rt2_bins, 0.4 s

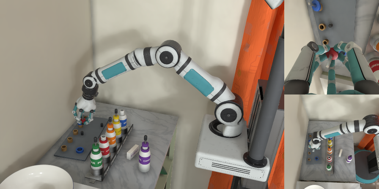R 777 -2 152, 27 -1 -96, -51 85 -15, 26, tips 0 -20 146, 21 -7 146, 13 19 147, -12 17 146, -19 -6 146. Base. Camera 139 1166 995, 23 -85 -46, -96 -28 4

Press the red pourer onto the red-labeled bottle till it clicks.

0 69 166 155 130 134 128 236 128 128 128 128 128 128 128 128 128 128 128 128 128 129 128 128 128 128
